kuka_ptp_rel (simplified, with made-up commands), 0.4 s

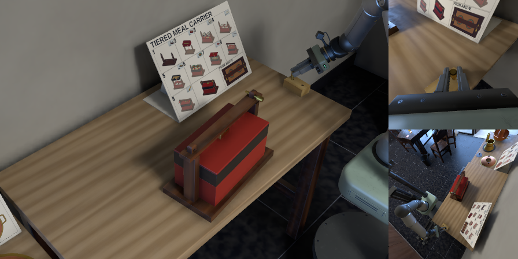R joints 5 25 -25 127 86 64 36, 508 -41 848, 53 63 -57, 77 -64 0, 15. Torso joints 384. Base. Camera -253 1242 1849, 53 -52 -67, -69 -72 1

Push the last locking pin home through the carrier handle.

PTP_REL {A1 -0.38, A2 -1.91, A3 -0.35, A4 -0.35, A5 -1.64, A6 -0.22, A7 2.44}
GRIP(0.0)
